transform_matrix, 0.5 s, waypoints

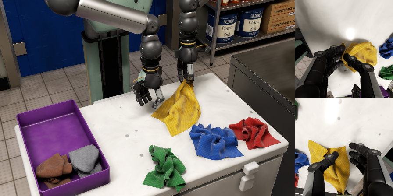R 500 -45 930, -1 0 -100, -92 -40 1, 27, tips 0 -23 145, 23 22 146, 0 21 146, -23 22 147. L 440 153 938, 17 -4 -99, 96 -22 17, 0, tips 0 7 142, 23 -6 145, 0 -10 146, -23 -6 144. Base. Camera 1491 -527 1780, -72 34 -60, 43 90 0
right matrix: 0.396 -0.918 -0.014 0.500 -0.918 -0.396 -0.001 -0.045 -0.005 0.013 -1.000 0.930; gripper: 0.027; thumb: 0.000 -0.023 0.145; index: 0.023 0.022 0.146; middle: 0.000 0.021 0.146; ring: -0.023 0.022 0.147
left matrix: 0.219 0.961 0.168 0.440 0.976 -0.215 -0.040 0.153 -0.002 0.172 -0.985 0.938; gripper: 0.000; thumb: 0.000 0.007 0.142; index: 0.023 -0.006 0.145; middle: 0.000 -0.010 0.146; ring: -0.023 -0.006 0.144
base: 0.000 0.000 0.000

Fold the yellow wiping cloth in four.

right matrix: 0.399 -0.917 -0.012 0.500 -0.917 -0.399 0.000 -0.018 -0.005 0.011 -1.000 0.892; thumb: 0.000 -0.023 0.144; middle: 0.000 0.022 0.146
left matrix: 0.205 0.965 0.163 0.440 0.979 -0.203 -0.031 0.152 0.004 0.166 -0.986 0.938; thumb: 0.000 0.004 0.141; index: 0.023 -0.007 0.145; middle: 0.000 -0.007 0.145; ring: -0.023 -0.007 0.145
base: -0.001 0.000 0.000
